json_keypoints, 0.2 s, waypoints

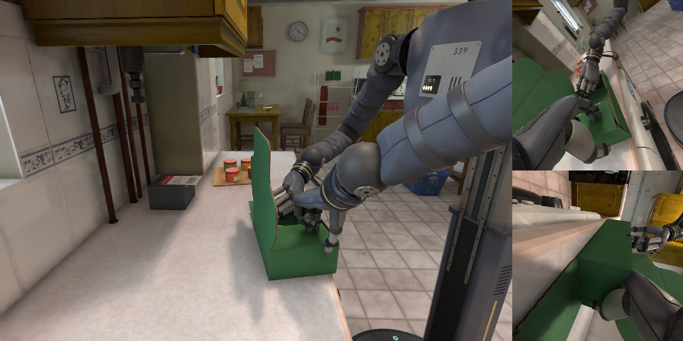R 489 -113 945, 84 -6 -53, 7 100 1, 0, tips 15 41 124, 21 53 126, 4 53 125, -12 53 120, -28 51 109. L 442 97 998, 1 -12 -99, -4 99 -12, 49, tips 15 -16 124, 23 -79 126, 6 -80 125, -9 -40 66, -22 -39 59. Base. Camera 680 547 1305, -22 -92 -32, -97 24 -1
{"right": {"points": [387.5, -106.3, 1009.4, 488.1, -123.2, 945.4, 489.5, -103.2, 945.5], "thumb": [15.0, 40.9, 123.7], "index": [20.6, 53.0, 125.7], "middle": [3.8, 52.8, 124.6], "ring": [-11.9, 52.9, 120.3], "little": [-27.8, 51.1, 108.9]}, "left": {"points": [441.3, 110.9, 1116.7, 440.9, 130.8, 993.5, 443.5, 62.6, 1001.6], "thumb": [15.5, -15.7, 124.3], "index": [23.5, -79.1, 125.7], "middle": [6.2, -79.8, 125.2], "ring": [-9.5, -39.9, 65.5], "little": [-21.6, -39.3, 59.1]}, "base": [0.0, 0.0, 0.000]}

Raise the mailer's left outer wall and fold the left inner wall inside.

{"right": {"points": [385.4, -109.1, 997.1, 487.8, -125.6, 935.9, 489.1, -105.7, 936.0], "thumb": [19.2, 69.7, 109.4], "index": [19.4, 34.1, 116.7], "middle": [4.4, 45.8, 120.9], "ring": [-12.1, 52.1, 119.9], "little": [-27.7, 51.2, 108.9]}, "left": {"points": [442.3, 115.6, 1114.9, 441.7, 138.0, 990.8, 445.1, 61.1, 1001.1], "thumb": [14.9, -11.1, 124.4], "index": [23.5, -84.6, 124.7], "middle": [6.2, -82.2, 125.2], "ring": [-9.5, -40.3, 65.2], "little": [-21.5, -39.3, 59.2]}}
